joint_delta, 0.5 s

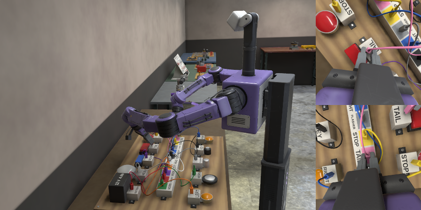R joints 91 26 72 97 -50 -57 -38, 434 48 78, -18 51 -84, 94 34 1, 12. L joints 70 51 100 82 -39 -97 -59, 516 207 79, -22 -49 -84, -91 42 -1, 16. Torso joints 745. Base. Camera -319 1486 749, 50 -82 -29, -86 -51 -4

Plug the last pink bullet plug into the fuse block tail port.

R499492496489505491502488 L489488493482488510484484 T498 B500500500
